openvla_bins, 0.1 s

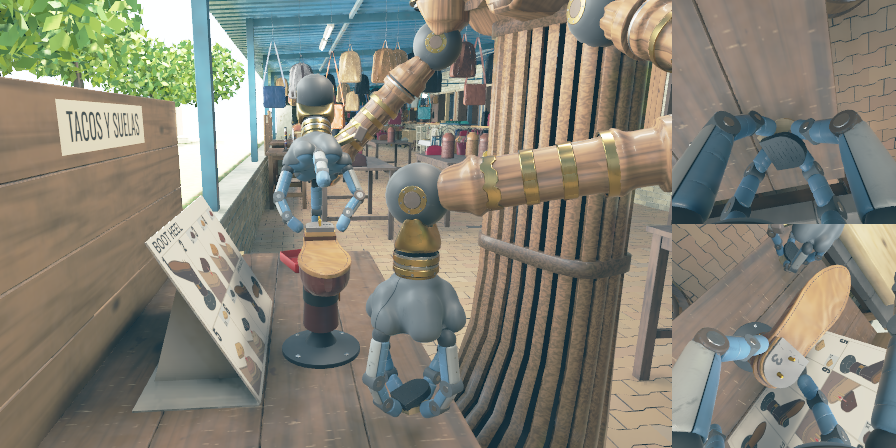R -30 -2 883, 5 94 -35, -100 2 -9, 60, tips 0 -40 179, 146 0 157, 0 40 178, -144 0 159. L 105 239 662, 1 98 22, 81 -13 57, 37, tips 0 26 176, 27 1 177, 1 -31 178, -28 2 177. Camera 433, 0 -98 -22

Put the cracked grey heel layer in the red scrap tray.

128 128 128 128 128 128 79 128 128 128 128 128 128 128 128 128 128 128 128 128 134 129 128 129 127 28 128 128 128 128 128 128 128 128 128 128 128 128
